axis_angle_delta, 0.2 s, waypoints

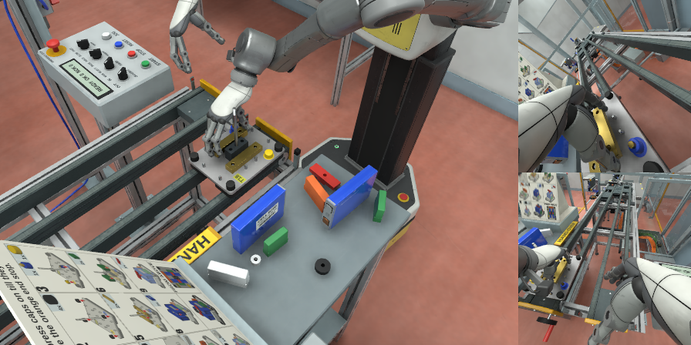R 564 -229 172, -25 46 -85, 96 -1 -29, 104, tips 9 -10 133, 25 112 135, 7 113 135, -11 113 131. L 642 -33 63, 0 16 -99, -100 -8 -1, 96, tips 10 5 134, 26 -99 138, 7 -116 135, -11 -102 132. Base. Camera 1049 573 815, -41 -48 -78, -77 64 0

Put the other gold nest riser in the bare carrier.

right position: -0.1 0.0 0.0; rotation: -0.99 -0.10 0.06 0.1
left position: -0.1 0.0 -0.5; rotation: 0.51 -0.76 -0.40 0.1; gripper: 8.1; thumb: -1.2 -2.2 0.1; index: -0.1 -0.1 0.0; middle: 0.0 2.4 0.2; ring: 0.1 0.1 0.0
base: 0.0 0.0 0.0
